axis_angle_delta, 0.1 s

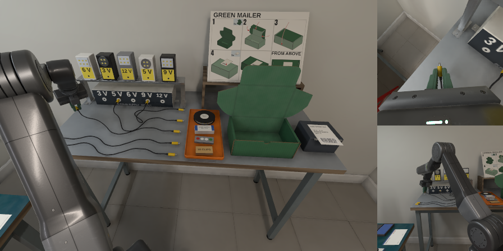R 753 -226 71, 42 -5 -91, -11 -99 0, 11. Base. Head -47 39. Camera -109 -63 536, 53 -57 -63, -73 -68 0

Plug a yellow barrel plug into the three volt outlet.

position: -0.2 -2.0 0.5; rotation: 0.00 0.00 -1.00 14.0; gripper: 0.0
base: 0.0 0.0 0.0
